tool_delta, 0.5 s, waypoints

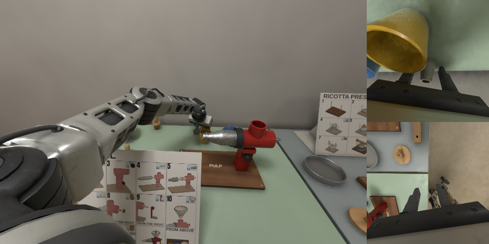R 464 258 64, 0 100 0, 18 0 -98, 41. L 107 478 651, 24 87 44, -88 0 48, 55. Base. Head 41 34. Camera 501, 0 56 83, 100 0 0

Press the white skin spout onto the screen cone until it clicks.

R500500500 L500500507500500500460 B500500500
